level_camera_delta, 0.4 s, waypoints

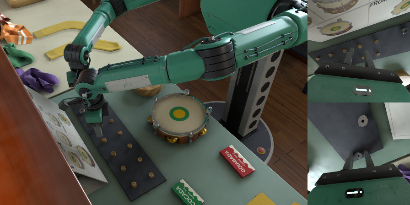R -298 855 904, 0 100 -1, -97 0 -25, 33. L -201 786 661, 0 100 1, -10 -1 100, 33. Base. Camera 877, -1 71 71, 100 1 0

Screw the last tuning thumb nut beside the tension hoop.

R500500500500500500481 L500500500 B500500500
